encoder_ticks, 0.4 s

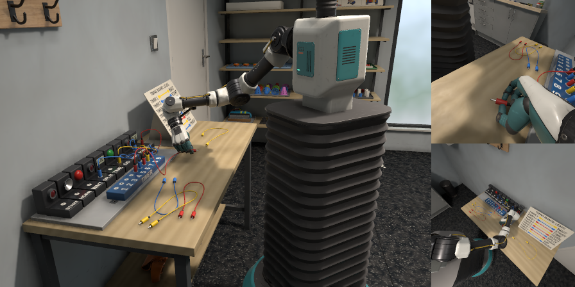R joints 14 45 69 83 -101 -70, 327 -433 749, -39 13 -91, 40 92 -3, 1, tips 18 34 106, 19 56 107, 7 44 63, -10 41 56, -22 41 51. Torso joints 336. Base. Camera 843 905 1307, -40 -85 -34, -90 44 -3
2212,2560,2838,2992,899,1255,1,18,34,106,19,56,107,7,44,63,-10,41,56,-22,41,51,336,0,0,2048

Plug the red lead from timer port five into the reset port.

2182,2614,3008,2934,928,1360,0,18,43,102,20,48,103,7,45,62,-11,43,55,-22,42,51,336,0,0,2048
